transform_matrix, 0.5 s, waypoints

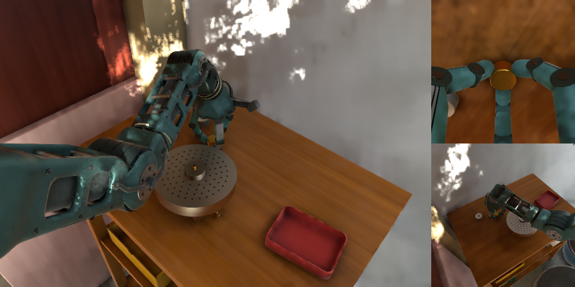R 624 179 26, 0 0 -100, -100 7 0, 23, tips 0 -20 151, 17 10 152, -17 10 152. Camera 152 -213 583, 57 46 -68, 64 -77 0
matrix: -0.067 -0.998 0.000 0.624 -0.998 0.067 0.001 0.179 -0.001 0.000 -1.000 0.026; gripper: 0.023; thumb: 0.000 -0.020 0.151; index: 0.017 0.010 0.152; middle: -0.017 0.010 0.152

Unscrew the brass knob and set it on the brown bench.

matrix: -0.067 -0.998 0.000 0.624 -0.998 0.067 0.001 0.179 -0.001 0.000 -1.000 0.021; gripper: 0.009; thumb: 0.000 -0.007 0.145; index: -0.001 -0.002 0.142; middle: 0.000 -0.001 0.142
